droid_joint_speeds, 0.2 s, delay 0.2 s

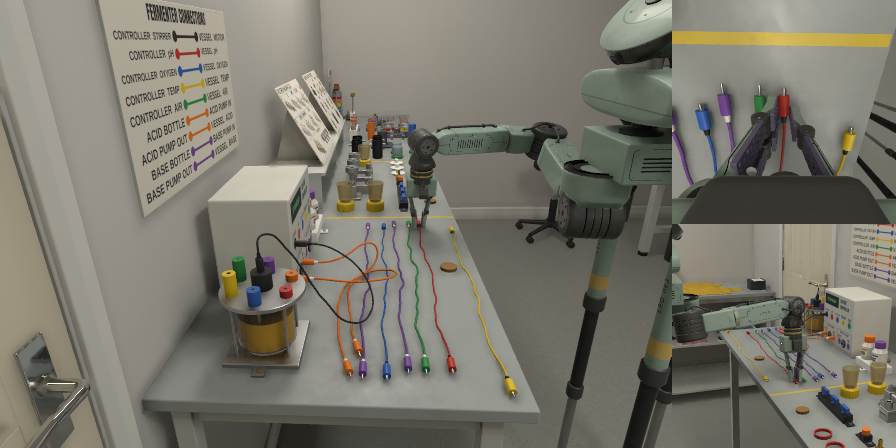R joints 98 103 -82 115 98 -94 107, 566 -304 20, 0 -13 -99, -100 -1 0, 13. Torso joints 589. Base. Camera 692 969 528, 9 -92 -37, -100 -8 -4

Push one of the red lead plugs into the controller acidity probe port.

[-0.02, 0.09, 0.21, -0.08, 0.17, -0.13, -0.52, 1.00, 0.000, 0.000, 0.000, 0.00]
